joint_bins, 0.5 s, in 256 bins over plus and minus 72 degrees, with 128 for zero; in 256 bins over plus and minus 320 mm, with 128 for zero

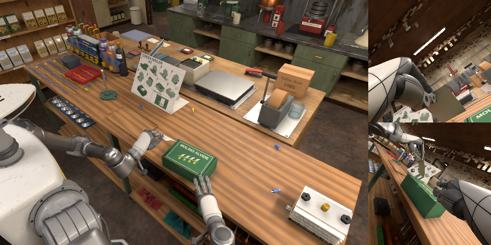R joints -11 70 -20 109 -36 26 86, 475 -325 73, 33 41 -85, 54 66 53, 38, tips 30 105 101, 29 152 109, 5 166 110, -19 156 105. L joints 33 20 -60 130 123 91 -119, 566 -4 185, 88 9 -47, -47 -5 -88, 0, tips 18 -45 134, 18 -56 135, 7 -48 68, -11 -47 60. Torso joints 766. Base. Camera 65 -585 935, 57 50 -65, 66 -75 0

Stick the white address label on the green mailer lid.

128 128 128 128 128 128 128 93 128 128 128 128 128 128 128 128 128 128 128 128 128 128 128 128 128 128 128 0 128 128 128 128 128 128 128 128 128 128 128 128 128 127 110 128
